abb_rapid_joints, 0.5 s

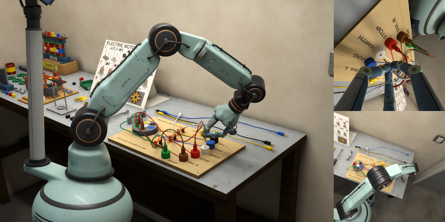R joints 50 33 90 23 91 -164, 300 -257 96, -15 64 -75, -19 73 66, 4, tips 0 -5 144, 12 4 146, -11 4 146. Torso joints 241. Base. Camera -943 -976 782, 75 54 -38, 57 -82 -5
MoveAbsJ [49.8,32.8,89.7,23.1,90.8,-164.3], vmax, fine, tool0;
g_MoveTo 3.9;
Set_thumb [0.0,-5.5,144.1];
Set_index [11.9,4.5,145.9];
Set_middle [-11.0,4.0,145.9];
Set_torso [241.4];
Set_base [0.0,0.0,0.0];

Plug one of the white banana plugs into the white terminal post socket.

MoveAbsJ [49.7,33.8,89.9,23.2,89.9,-164.6], vmax, fine, tool0;
g_MoveTo 0.0;
Set_thumb [0.0,0.5,140.8];
Set_index [-1.7,-0.9,138.7];
Set_middle [3.2,-2.2,138.0];
Set_base [0.0,0.1,0.0];
